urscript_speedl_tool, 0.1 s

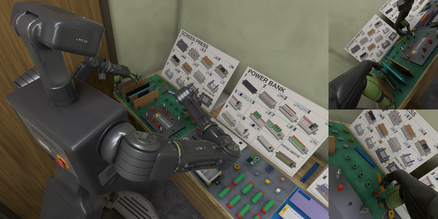R 132 808 772, 0 100 0, 52 0 85, 31, tips 15 24 124, 23 69 126, 6 70 125, -10 40 66, -22 39 60. L -186 742 894, 13 99 10, -94 15 -31, 96, tips 15 12 123, 23 -106 124, 6 -106 125, -10 -40 66, -21 -39 60. Base. Camera 862, 1 72 70, 100 -1 0

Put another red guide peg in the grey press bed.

speedl(in_tool([0.000, 0.000, 0.070, 0.00, 0.00, 0.00]), a=5) # right
rq_move(201) # right
set_thumb([0.000, 0.000, 0.000]) # right
set_index([0.000, 0.000, 0.000]) # right
set_middle([0.000, 0.000, 0.000]) # right
set_ring([0.000, 0.000, 0.000]) # right
set_little([0.000, 0.000, 0.000]) # right
speedl(in_tool([0.000, 0.000, 0.000, 0.00, 0.00, 0.00]), a=5) # left
rq_move(0) # left
set_thumb([0.000, 0.000, 0.000]) # left
set_index([0.000, 0.000, 0.000]) # left
set_middle([0.000, 0.000, 0.000]) # left
set_ring([0.000, 0.000, 0.000]) # left
set_little([0.000, 0.000, 0.000]) # left
set_base([0.000, 0.000, 0.00])
